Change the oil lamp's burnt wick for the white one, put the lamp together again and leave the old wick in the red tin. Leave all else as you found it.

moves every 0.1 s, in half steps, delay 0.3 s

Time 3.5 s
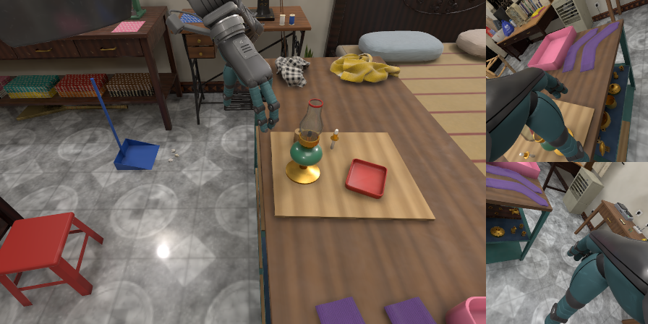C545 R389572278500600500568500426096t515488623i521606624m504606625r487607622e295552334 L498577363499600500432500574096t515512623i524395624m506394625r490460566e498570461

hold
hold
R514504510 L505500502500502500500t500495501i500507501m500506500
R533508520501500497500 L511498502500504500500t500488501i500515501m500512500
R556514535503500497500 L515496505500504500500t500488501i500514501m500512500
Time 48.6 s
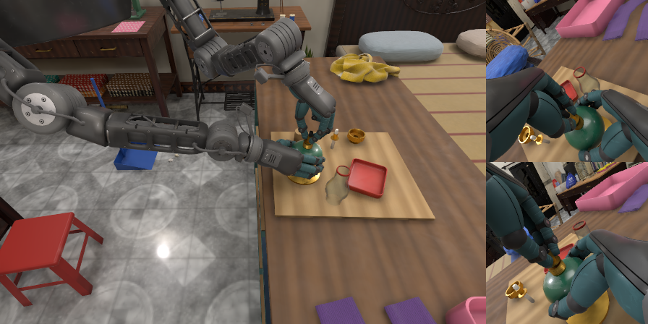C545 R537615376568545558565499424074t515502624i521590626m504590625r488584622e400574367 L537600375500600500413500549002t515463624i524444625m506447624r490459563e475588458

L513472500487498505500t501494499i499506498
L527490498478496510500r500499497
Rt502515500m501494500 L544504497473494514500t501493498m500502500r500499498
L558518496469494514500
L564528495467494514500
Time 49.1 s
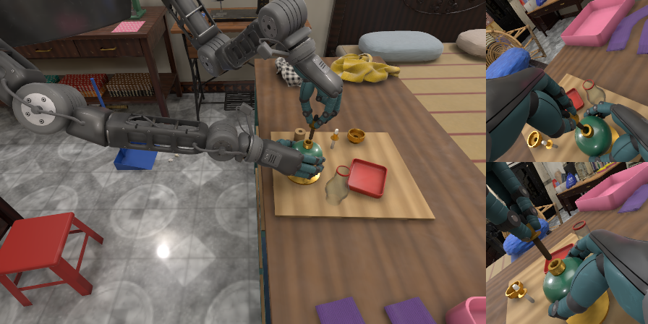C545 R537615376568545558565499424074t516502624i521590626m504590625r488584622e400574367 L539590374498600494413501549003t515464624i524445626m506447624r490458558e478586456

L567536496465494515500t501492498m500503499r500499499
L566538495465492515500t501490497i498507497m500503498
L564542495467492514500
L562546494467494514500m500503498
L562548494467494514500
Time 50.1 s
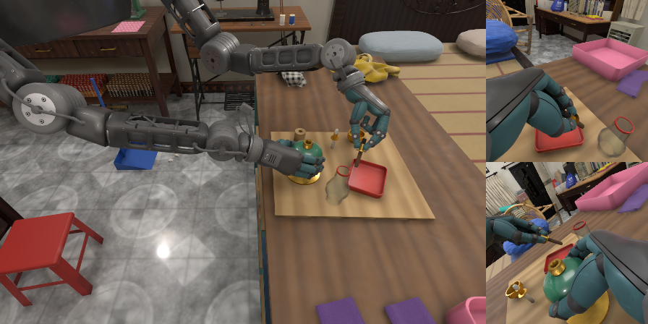C545 R537615376568545558565499424074t515502624i521590626m504590625r488584622e400574367 L569607370477576440407501537002t515464624i524445625m506447625r490457556e481583453

L515542499489496504500
L504534499
L499520498
hold
hold
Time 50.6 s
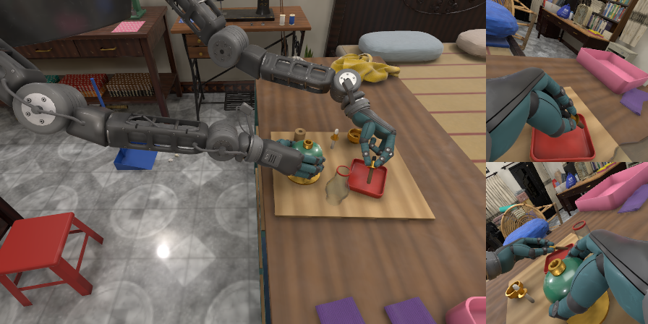C545 R537615376568545558565499424074t515502624i521590626m504590625r488584622e400574367 L578621369474558423405500532002t515464624i524445625m506447625r490457556e488576449

hold
Rt504515501 L501500502t502492497i499505498m500502499
L501498502t501497499i500502499m500501499
L501494502t500501500i500499500m500499500
L501492502t500503500i500497500m500497500
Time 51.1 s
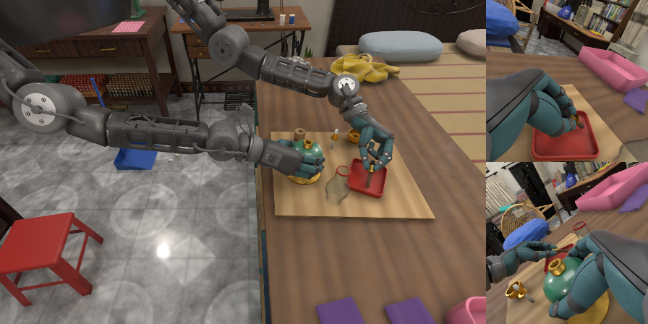C545 R537615376568545558565499424074t515502624i521590626m504590625r488584622e400574367 L578623369474559423405500532002t515464624i524445625m506447625r490457556e488576449

L502480506t500505500i500495500m500495500
L503466509t500517500i501483500m500480500r500502504
L504462511502504499500i500483500m500481500r500503506
L502466512505508496500t500511500i499488500r500502507
L500472513507514489500r500501506
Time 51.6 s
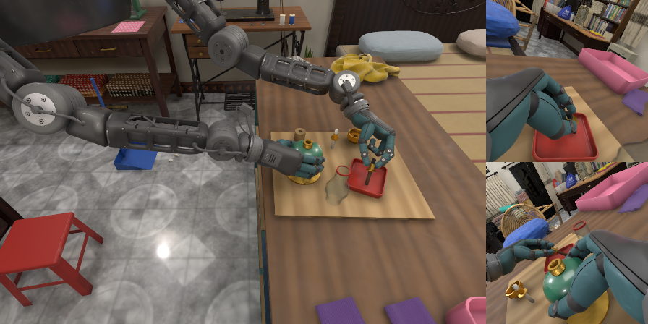C545 R537615376568545558565499424074t516501624i521590626m504590625r488584622e400574367 L578619370474559423405500532016t515470624i524438625m506440625r490457556e487577451

L498478511511522483500m500499501r500500504
L492482514514528480500r500500503
L492482518514530480500
L487486522514530480500
L485486523514528480500
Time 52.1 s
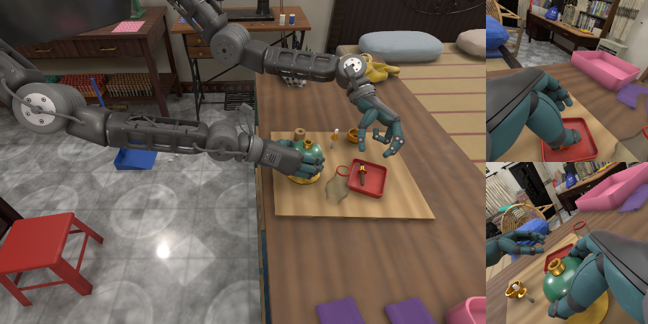C545 R537615376568545558565499424074t516501624i521590626m504590625r488584622e400574367 L577612374470568433412507547040t515481624i523426625m506425625r490460565e490576454

L481488524514528480500
L482490526516528479500
L482492526516530479500
L479492525514530480500
L479492525514528480500
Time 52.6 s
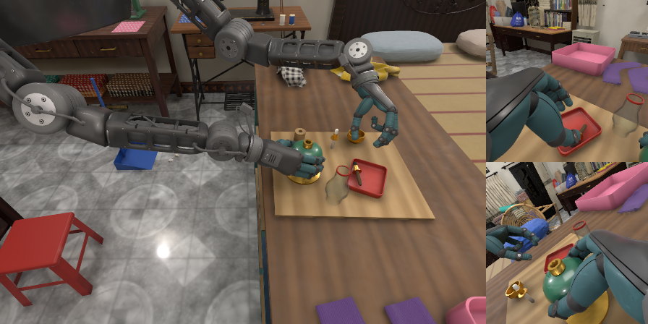C545 R537615376568545558565499424074t516501624i521590626m504590625r488584622e400574367 L573609381469582452430515570040t515481624i523426625m506426626r490459566e492575459

L479496525514528480500
L479498525515530482500
L479498525515530482500
L481498524514528480500
L482502520514528480500
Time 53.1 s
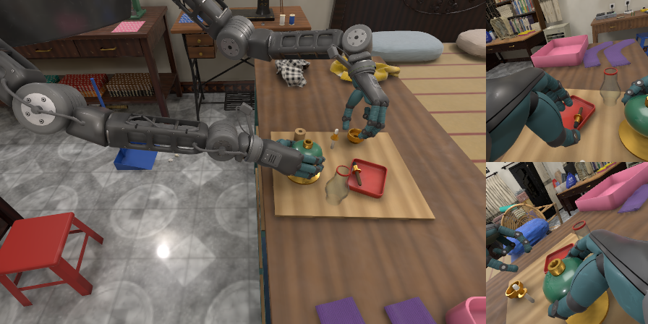C545 R537615376568545558565499424074t516501624i521590626m504590625r488584622e400574367 L567608388475593472455515588040t515481624i523426625m506426626r490459566e493576464

L483504517516528479500
L485504516516528479500
L486504514514530480500
L488508509515528482500
L493508505512522485500
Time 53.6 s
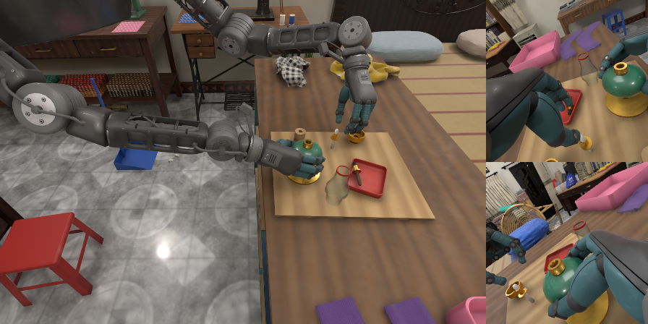C545 R537615376568545558565499424074t516501624i521590626m504590625r488584622e400574367 L563608394489599490482508598040t515481624i523426625m506426626r490459566e493576470

L497508503507516489500
L499504503504508494500
hold
L499500498500500500500
Rt502516500i499491500m500494500
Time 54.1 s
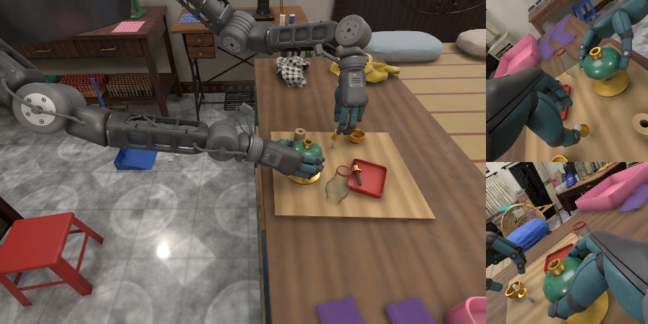C545 R537615376568545558565499424074t516501624i521590626m504590625r488584622e400574367 L562610396500600500501500600040t515481624i523426625m506426626r490459566e494575471

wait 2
L503504503t500495500i500505500m500506500
L502512506
L503520507t500495500i500505500m500506500
L503526507t500496500i500505500m500506500
L502528506t500496500i500505500m500506500
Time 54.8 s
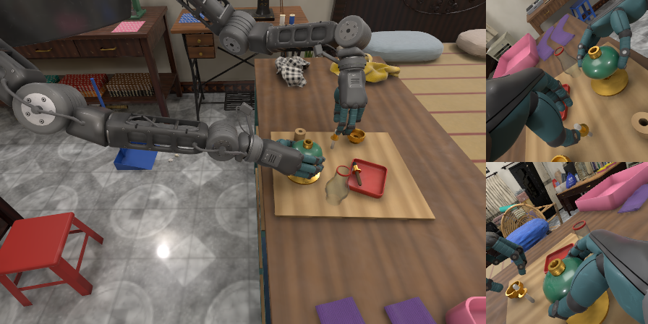C545 R537615376568545558565499424074t515501624i521590626m504590626r488584622e400574367 L562611397500600500501500600036t515479624i523428626m506428626r490459566e494575471

L501528502t500496500i500505500m500506500
L500522500t500496500i500505500m500506500
L500516500t500496500i500505500m500506500
Lt500496500i500506500m500506500
Lt500496500i500506500m500506500
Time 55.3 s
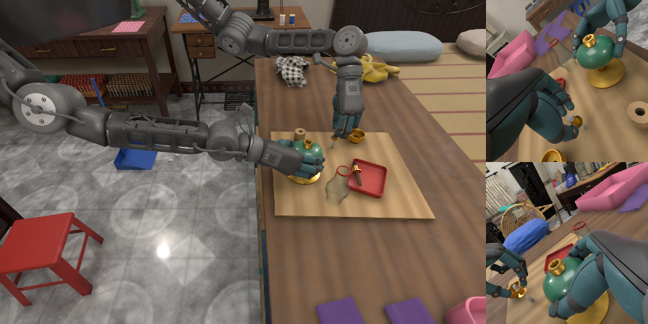C545 R537615376568545558565499424074t515502624i521590626m504590626r488584622e400574367 L562617398500600500501500600022t515473624i523435626m506437626r490459566e493576472

Lt500495500i500506500m500506500
Lt500495500i500506500m500506500
Lt500495500i500506500m500504499
Lt500497499i500502499m500502499
Lt500493498i499503498m500503498r500500499
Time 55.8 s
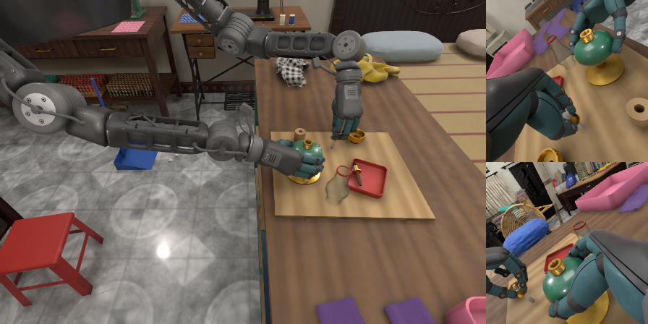C545 R537615376568546558565499424074t515502624i521590626m504590626r488584622e400574367 L562619398500600500501500600007t515467624i524444626m506446626r490459566e493577471

Lt501489496i498504497m500505497r500500497
L500498500t501488496i498505497
L499482498t501488496i499507497m499506497r500500497
L493464494i499508498r500500497
L480442482
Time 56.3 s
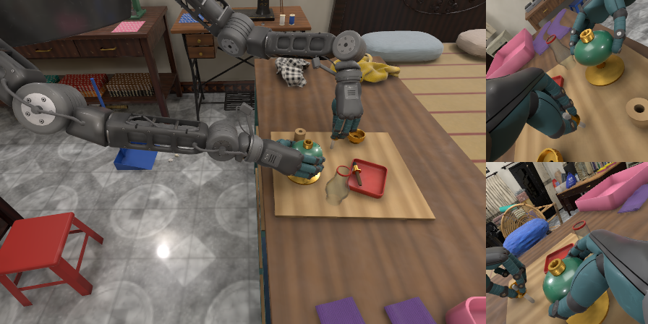C545 R537615376568546558565499424074t515502624i521590626m504590626r488584622e400574367 L562619398500600500501500600003t515465624i524445625m506449625r490459564e493577471

L465428468i497509497m500502499r500500497
L454420457
L448422451t501494499i498509497m501498502r500499497
L442424447i498508497
L439430446t501493498i498509496r500499498
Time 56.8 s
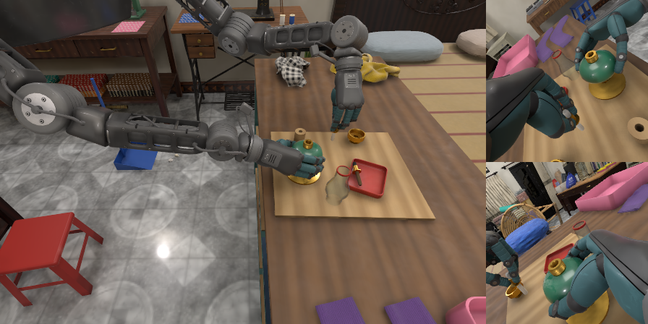C545 R537615376568546558565499424074t515502624i521590626m504590626r488584622e400574367 L557606393500600500501500600000t515463623i524445626m505453623r490459560e493576471

L439444446t501492497i497510496m500499500r500499498
L445460450
L461488463t501491497r500499499
L477512479e486510486
L490516491
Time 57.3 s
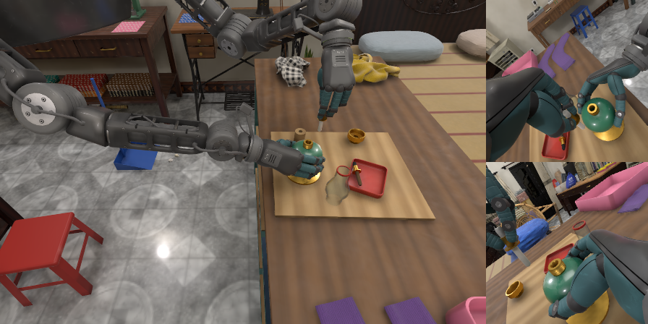C545 R537615376568546558565499424074t515502624i521590626m504590626r488584622e400574367 L541588379500600500501500600000t515463624i524444626m506452624r490458556e493576464

hold
hold
hold
hold
L503504501495500504500
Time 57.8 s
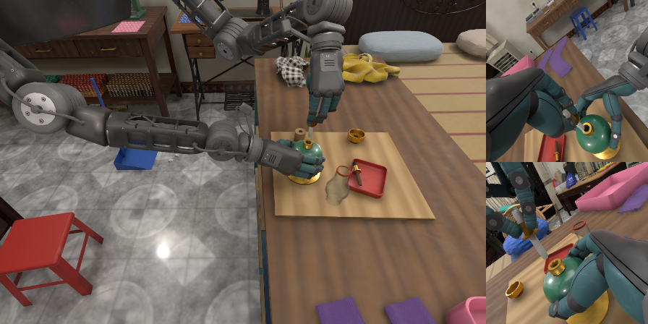C545 R537615376568545558565499424074t515502624i521590626m504590626r488584622e400573367 L537589375500600500501500600000t515463624i524444626m506452624r490457556e491577462

L503506503490500508500
L503506503490500508500
L503504501492500507500
L500506500
L500510500497500503500t502492498i497511496m500498502
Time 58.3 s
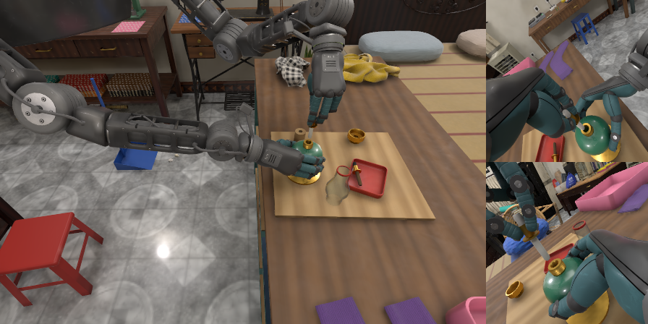C545 R537615376568545558565499424073t515502624i521590626m504590626r488584622e400573367 L537590375496600495501505600000t515463624i524444626m506452624r490457556e490578463

L500514500
L500520500
L500524500t502494498i498509497m501498501
L500528500
L502532499
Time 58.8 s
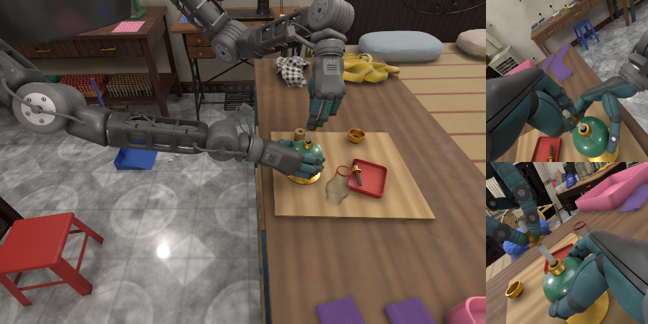C545 R537615376568546558565499424074t515502624i521590626m504590626r488584622e400573367 L537593375493599492500508600000t515463624i524444626m506452625r490457556e489580464

L502532499i497510496
L500528500
L500520500
L500512500i498509497
L500506500
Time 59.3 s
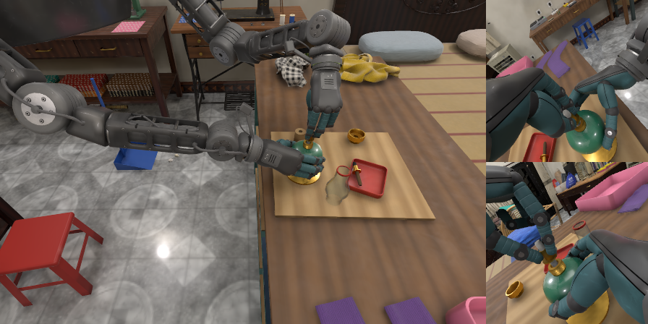C545 R537615376568546558565499424074t515502624i521590626m504590626r488584622e400573367 L537601375493599492500508600000t516463624i524444626m506452625r490457556e487581465

hold
Lt501493498i498511496
Lt501492497i497512495
Lt501490497
Lt501493498i497509497m500498501
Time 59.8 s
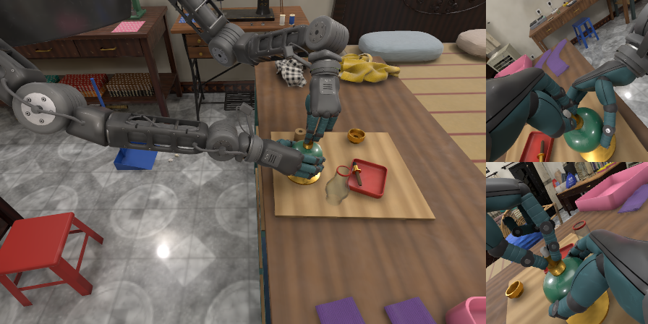C545 R537615376568546558565499424074t515502624i521590626m504590626r488584622e400573367 L537603375493599492500508600000t516463624i524444626m506452624r490457556e486582465

Lt500498499i499503499m500499500
L500500500t500501500i501499500
L500498500t500503500i500497500m500496500
L501492502t500505500i500495500m500494501
L503478503t500517500i500484499m501474501r500502504
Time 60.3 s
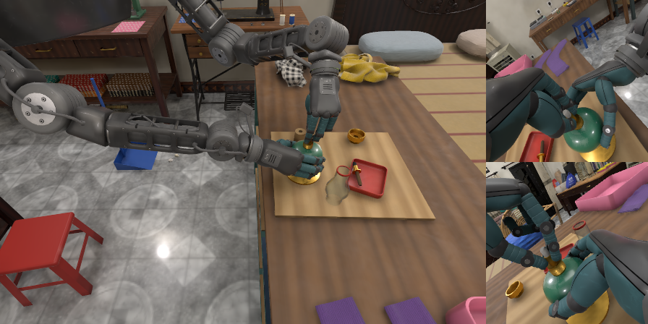C545 R537615376568545558565499424074t515502624i521590626m504590626r488584622e400573367 L537603375493599492500508600001t516464624i525444626m506452624r490457556e486582465

L503464503t500527500i500473498m500466500r500503506
L505460502500498500500t500527500i499475499m500472500r500502508
L506466504500494500500t499516500i499483499m500481500
L512480510502484499500i499493500r500500504
L521492516502474499500
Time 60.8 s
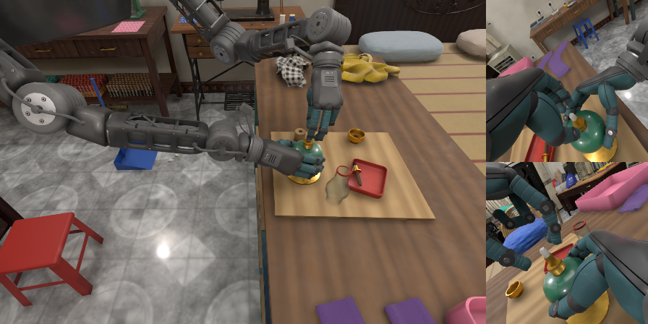C545 R537615376568546558565499424074t515502624i521590626m504590626r488584622e400573367 L538596376493599492500508600054t516488624i525418625m506420625r490460561e488580465

L531506520502466499500
L539514524503464501500r500500501
L545520528504464500500
L548526531504464499500e491510510
L550530532504464499500e488510509
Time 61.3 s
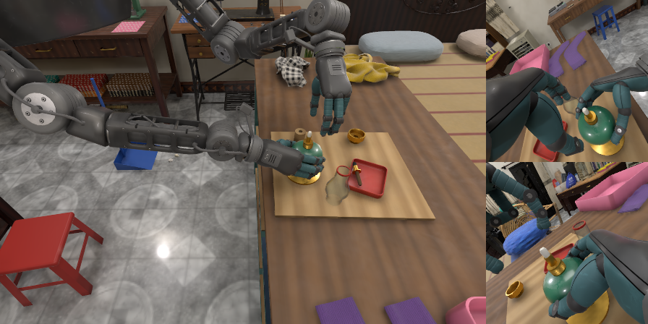C545 R537615376568545558565499424073t515502624i521590626m504590626r488584622e400573367 L544595380495600492476506597068t515495624i524411625m507412625r490460566e487581467

Rt504515500i498490500m501494499 L548530531502464499500
L550530531502464499500
L547530529504462499500
L547530529504462499500
L547532529504464499500
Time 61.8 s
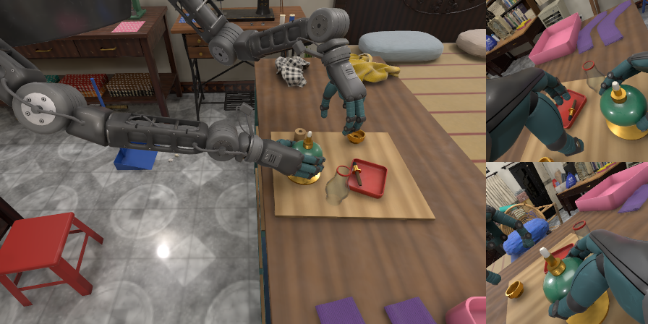C545 R537615376568546558565499424074t515502624i521590625m504590626r488584622e400573367 L556602388497600494448504585068t515495624i524411625m507412625r490460566e486583469

L548532531504464499500
L547532529504464499500
L546532528502464499500
L545532528502464499500
R500500500503500501500 L541528525504464499500
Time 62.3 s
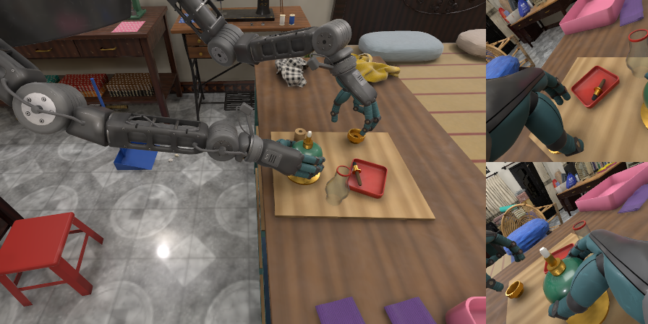C545 R537615376568545558565499424074t515502624i520590625m504590625r488584622e400573367 L569610397499600497422501563068t515495624i524411625m507412625r490460566e485583469

L534524522504464500500
L525518516504472499500
L519514512502480499500
L511508507502490499500
hold
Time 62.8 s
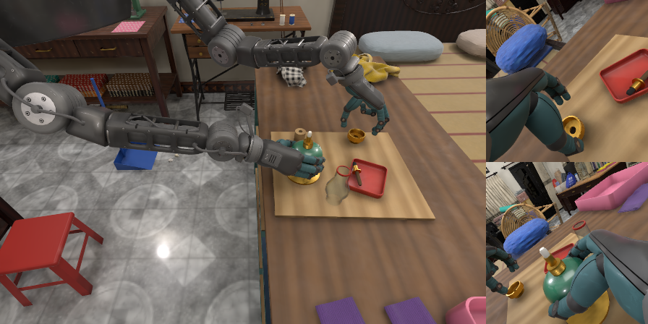C545 R537615376568545558565500424074t516502624i520590625m504590625r488584622e400573367 L580618404500600499405500532068t515495624i524411625m507412625r490460566e486582465

hold
hold
L498508507t500494500i500506500m500505500
L499520513
L499530515t500494500i500506500m500505500
L500536513t500495500i500505500m500505500
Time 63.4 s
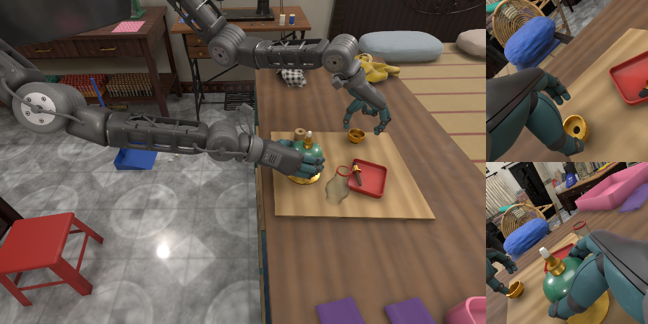C545 R537615376568545558565500424074t516501624i520590625m504590625r488584622e400573367 L582620405500600500404500528066t515494624i524412625m507412625r490460566e486582464

L500532506t500496500i500505500m500505500
L499524503t500496500i500505500m500505500
L500514500t500496500i500505500m500505500
Lt500496500i500505500m500505500
Lt500496500i500505500m500505500
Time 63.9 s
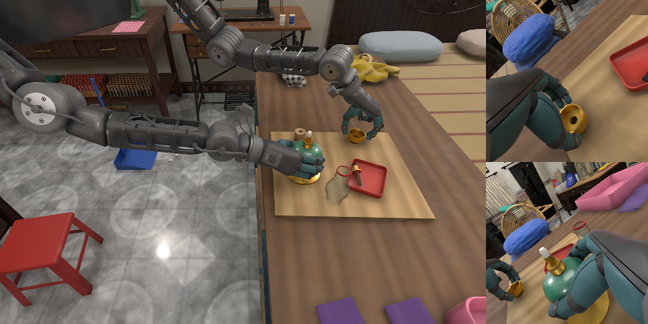C545 R537615376568545558565500424074t516501624i520590625m504590625r488584622e400573367 L581628408500600500404500528050t515486624i524422625m507421625r490460566e484583466

Lt500501500i500499500m500505500
Li500499500m500502500
Lt501494499i500503499r500500499
L500498500500498500500t501486498i499507499m500503498r500500497
L500490500500492500500t501482497i499509499m500506498
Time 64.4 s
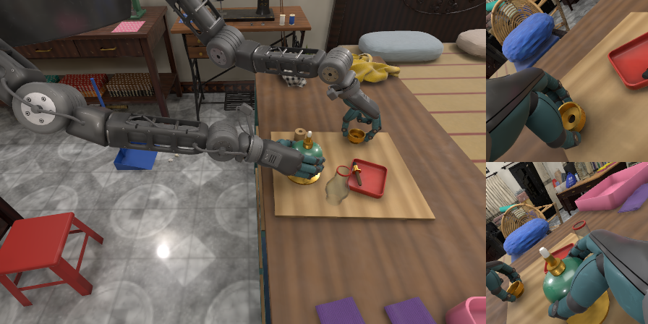C545 R537615376568545558565500424074t516501624i520590625m504590625r488584622e400573367 L582628408500600500404500528045t515485624i524424625m507426625r490460566e484583466

L497478499500484500500t501484498i499508499m499507498r500500497
L491468493500474500500i499509499m499508498r500500497
Rt502516500i500490500m500494499 L482462485500468500500
L470456477500464500500r500500497
L462452472500462500500t501484497r500499497
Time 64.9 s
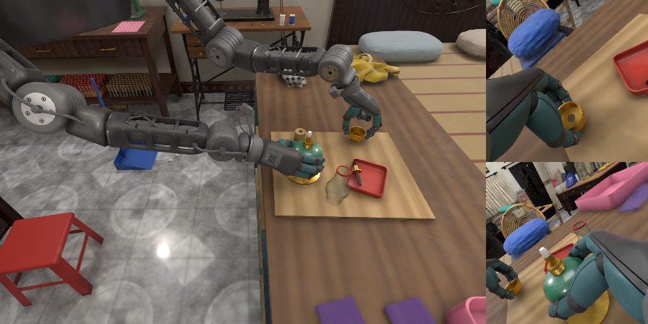C545 R537615376568545558565500424074t516501624i520590625m504590625r488584622e400573367 L581624407500600500401500517041t515482624i524426625m506426625r490460562e483584463

L456450467500462500500
L453450464500464500500r500499497e491496463
R500498500 L453452464500464500500e501490470
L453456464501464502500e509484471
L450456463501464502500r500499499e510480469
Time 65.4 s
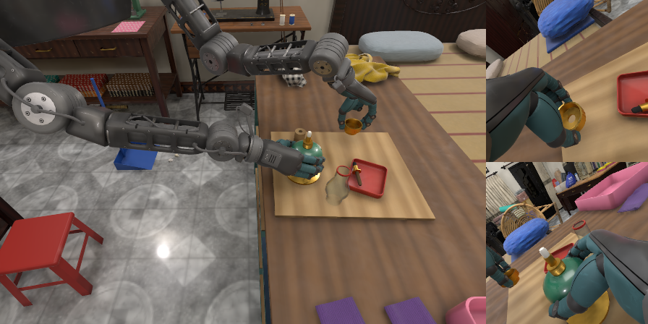C545 R537615376568545558565500424073t515502624i521590625m504590625r488584622e400573367 L571612399500600499402500483041t515482624i524426625m506427625r490459558e480584454

L450456463502464499500e502480459
L450456463500462500500
L450458463501462502500
L450458463501464502500
L449460461500464500500
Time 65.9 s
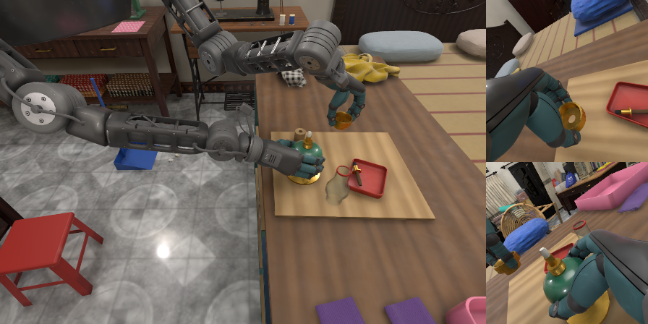C545 R537615376568545558565500424073t515502624i521590625m504590625r488584622e400573367 L559601391501600500411501454041t515482624i524426625m506427625r490458556e481581447

L449462461500464500500e457472420
Rt504515501 L449466461500464500500e429466401
L452474462500464500500e426456404
L461482470500464500500t500484497r500499500e442450424
L473494480500472500500e462462450
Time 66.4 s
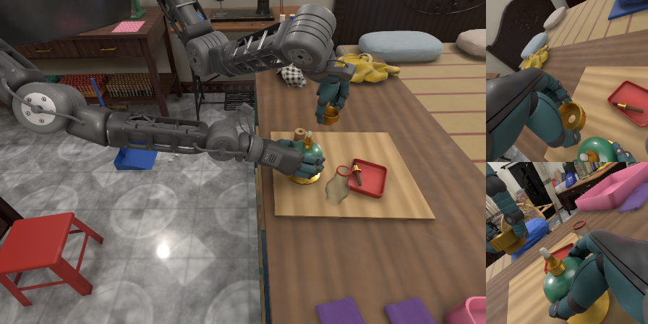C545 R537615376568545558565500424073t515502624i521590625m504590625r488584622e400573367 L544590380500600499435500424041t515482624i524426625m506427625r490458556e470572424

L482504487500480500500e479476472
L492506495502490499500e491488488
hold
hold
hold
